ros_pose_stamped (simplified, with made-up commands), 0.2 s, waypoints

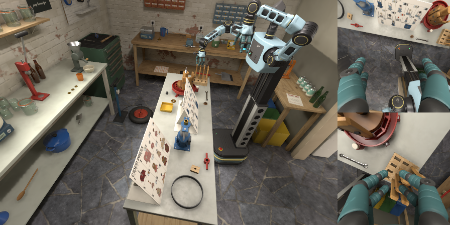R 467 -336 248, 0 1 -100, 31 -95 -1, 21, tips 19 -19 131, 19 19 131, -19 19 131, -19 -19 131. L 368 258 645, 0 0 -100, 0 -100 0, 112, tips 19 66 131, 19 -66 131, -19 -66 131, -19 66 131. Base. Camera 875 1337 1022, -5 -75 -66, -100 2 6
right_pose: {position: {x: 0.4666, y: -0.3364, z: 0.2479}, orientation: {x: -0.988, y: -0.156, z: -0.003, w: 0.003}}
right_gripper: {position: 0.0213}
right_thumb: {thumb_x: 0.0189, thumb_y: -0.0190, thumb_z: 0.1313}
right_index: {index_x: 0.0186, index_y: 0.0186, index_z: 0.1312}
right_middle: {middle_x: -0.0186, middle_y: 0.0187, middle_z: 0.1310}
right_ring: {ring_x: -0.0186, ring_y: -0.0190, ring_z: 0.1314}
left_pose: {position: {x: 0.3683, y: 0.2581, z: 0.6453}, orientation: {x: 1.000, y: 0.000, z: -0.001, w: 0.000}}
left_gripper: {position: 0.1117}
left_thumb: {thumb_x: 0.0186, thumb_y: 0.0661, thumb_z: 0.1311}
left_index: {index_x: 0.0186, index_y: -0.0661, index_z: 0.1310}
left_middle: {middle_x: -0.0186, middle_y: -0.0661, middle_z: 0.1310}
left_ring: {ring_x: -0.0186, ring_y: 0.0661, ring_z: 0.1310}
base: {forward: 0.0000, left: 0.0000, turn_left: 0.000}

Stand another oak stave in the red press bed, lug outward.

right_pose: {position: {x: 0.4441, y: -0.3747, z: 0.2376}, orientation: {x: -0.918, y: -0.396, z: 0.003, w: 0.002}}
right_gripper: {position: 0.0218}
right_thumb: {thumb_x: 0.0181, thumb_y: -0.0191, thumb_z: 0.1314}
right_index: {index_x: 0.0186, index_y: 0.0191, index_z: 0.1314}
right_middle: {middle_x: -0.0186, middle_y: 0.0191, middle_z: 0.1314}
right_ring: {ring_x: -0.0186, ring_y: -0.0192, ring_z: 0.1313}
left_pose: {position: {x: 0.3684, y: 0.2581, z: 0.6453}, orientation: {x: 1.000, y: 0.000, z: 0.000, w: 0.000}}
left_ring: {ring_x: -0.0186, ring_y: 0.0662, ring_z: 0.1310}
base: {forward: -0.0001, left: 0.0000, turn_left: 0.000}
